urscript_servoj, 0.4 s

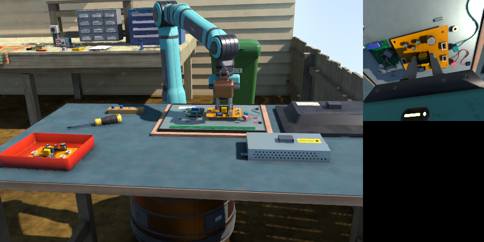R joints -31 -12 118 0 75 32, 454 236 906, 0 0 -100, 2 100 0, 31. Base. Camera 1706 240 1296, -93 -12 -33, -12 99 -4
servoj([-0.5417, -0.2166, 2.0518, -0.0025, 1.3084, 0.5602])
rq_move(183)
set_base([0.000, 0.000, 0.0000])

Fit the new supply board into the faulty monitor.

servoj([-0.5423, -0.2139, 2.0698, -0.0025, 1.2873, 0.5609])
rq_move(255)
